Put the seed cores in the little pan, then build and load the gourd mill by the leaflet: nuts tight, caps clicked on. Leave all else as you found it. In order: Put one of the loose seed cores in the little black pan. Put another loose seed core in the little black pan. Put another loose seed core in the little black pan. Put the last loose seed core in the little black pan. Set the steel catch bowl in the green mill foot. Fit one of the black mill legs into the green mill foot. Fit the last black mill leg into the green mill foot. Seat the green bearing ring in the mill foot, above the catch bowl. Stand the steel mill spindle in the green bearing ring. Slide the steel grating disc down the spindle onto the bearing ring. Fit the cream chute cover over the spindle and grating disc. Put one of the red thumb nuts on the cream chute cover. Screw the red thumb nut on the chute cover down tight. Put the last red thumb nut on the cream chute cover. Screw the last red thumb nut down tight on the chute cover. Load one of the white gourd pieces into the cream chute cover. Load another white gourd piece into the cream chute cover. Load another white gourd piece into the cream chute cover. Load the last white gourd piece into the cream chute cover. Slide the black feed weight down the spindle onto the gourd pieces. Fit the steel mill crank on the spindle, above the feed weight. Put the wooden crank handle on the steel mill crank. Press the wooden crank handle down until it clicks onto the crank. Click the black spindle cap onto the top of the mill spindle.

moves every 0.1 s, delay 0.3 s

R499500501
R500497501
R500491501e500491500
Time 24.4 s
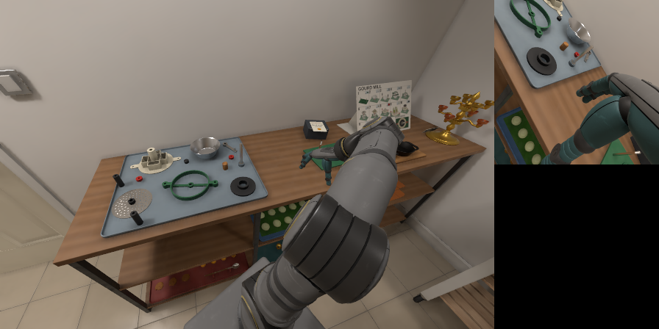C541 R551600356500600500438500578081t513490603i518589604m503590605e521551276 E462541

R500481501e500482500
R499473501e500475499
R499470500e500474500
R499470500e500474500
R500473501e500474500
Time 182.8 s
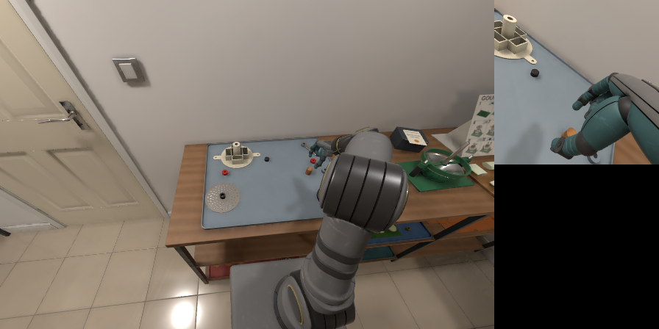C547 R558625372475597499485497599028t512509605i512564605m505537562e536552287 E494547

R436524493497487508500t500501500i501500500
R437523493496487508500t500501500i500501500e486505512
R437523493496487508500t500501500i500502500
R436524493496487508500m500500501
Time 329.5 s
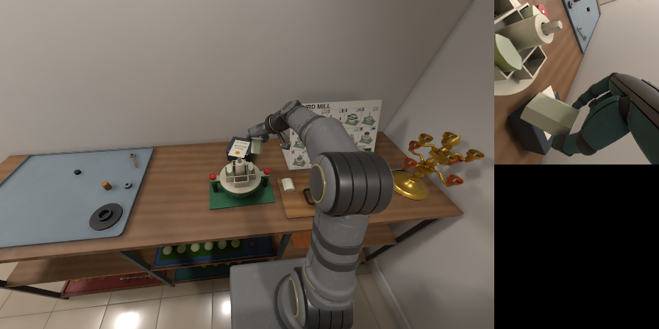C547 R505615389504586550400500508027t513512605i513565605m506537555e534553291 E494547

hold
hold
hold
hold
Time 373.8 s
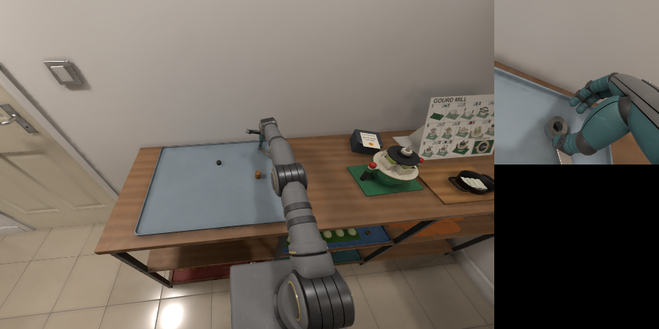C547 R516656435485599504527500596041t513513604i520566605m505566605e527599329 E494547

R500508500t500505500
Rt500505500i500496500m500496500
Rt500504500i500496500m500496500
Rt500504500i500496500
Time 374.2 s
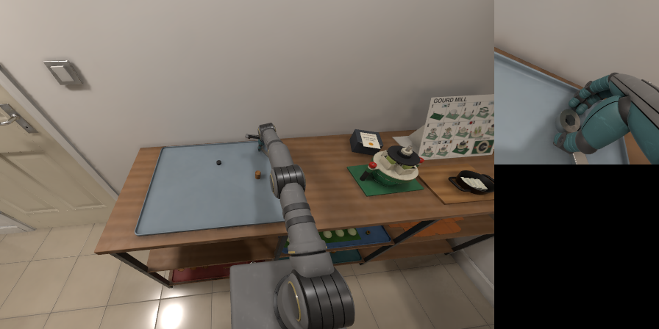C547 R516662435485599504527500596035t513516604i520563605m505563605e526602330 E494547

R500502499t500504500i500496500m500496500
R500501499t500504500i500496500m500496501
Rt500504500i500496500
R501500500t500499500i500501500m500496501
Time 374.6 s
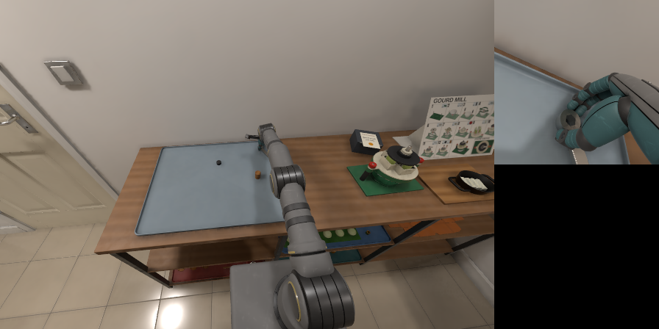C547 R516662435485599505527499596027t513520605i520558605m505560605e526602330 E494547

Rm500495500
Rm500495500
Rt500502500i500499500m500499500
Rt501512497i500495499m500497498
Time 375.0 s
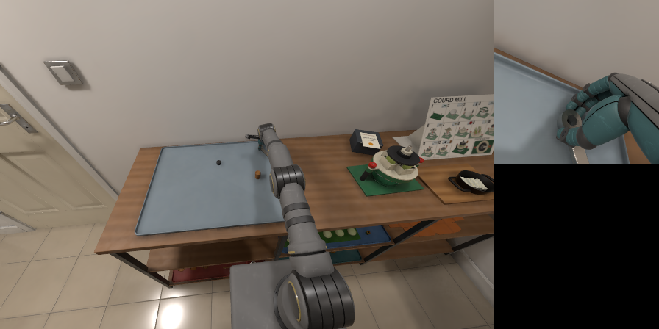C547 R516662435485599505527499596023t513521605i520557605m505557605e526602330 E494547

Rt502520494i499491498m500493497
Rt502524492i499489497m500490496
R500499499t502521493m499489496
R500492499499500497500t501521493m499488496
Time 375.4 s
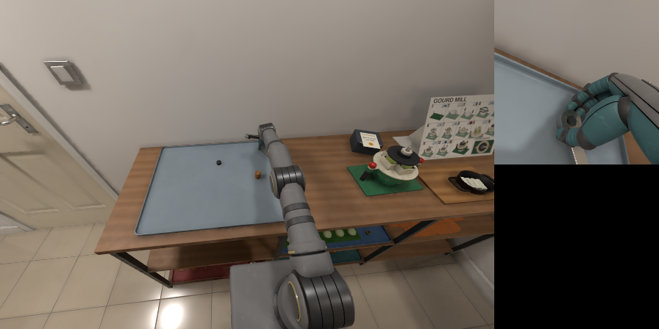C547 R516662435485599505527500596020t513523604i520556605m505555605e526603330 E494547

R501483498498500494500m499488495
R514475492498503494500
R528473484499505496500
R538476478500507498500
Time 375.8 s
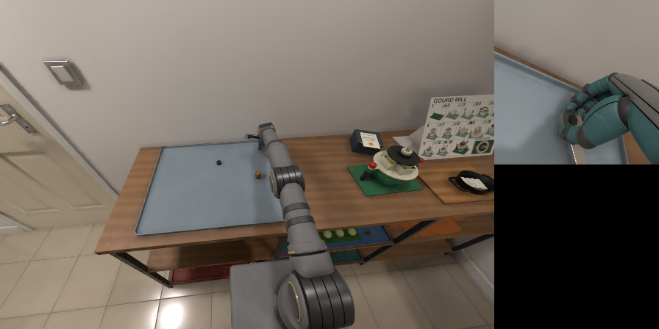C547 R516661434487599504527500596017t513525604i520554605m505555605e526602329 E494547

R538482477500507500500
R527490483
hold
hold
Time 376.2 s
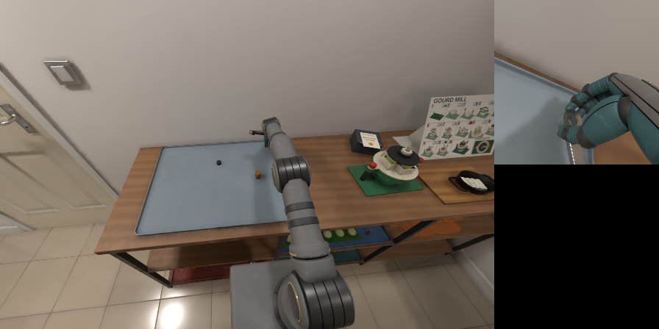C547 R525653429492600504533499594017t513525604i520553605m504555605e526591326 E494547

hold
hold
B500498500
B500489500
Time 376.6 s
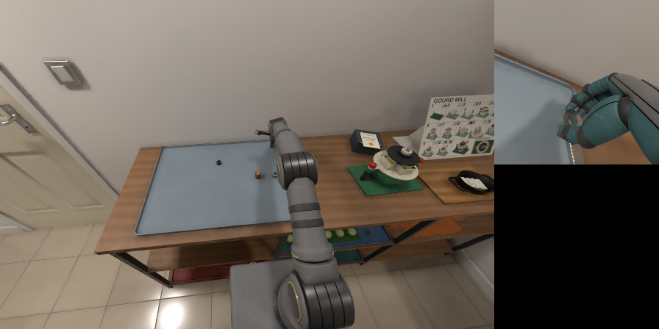C547 R530651426491600504536500593017t513525604i520553605m504555605e528584323 E494547

B500477500
R503499500500500500500 B500465500
B500455500
B500446500
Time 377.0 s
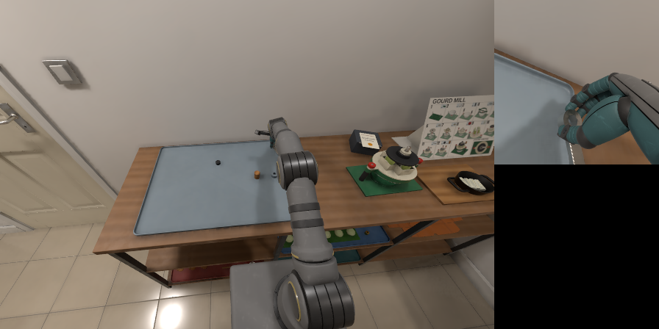C547 R530651426492600504536500593017t513525604i520553605m504555605e528584323 E494547

B500439501
B500434501
B499432500
Rt500520492 B499432500
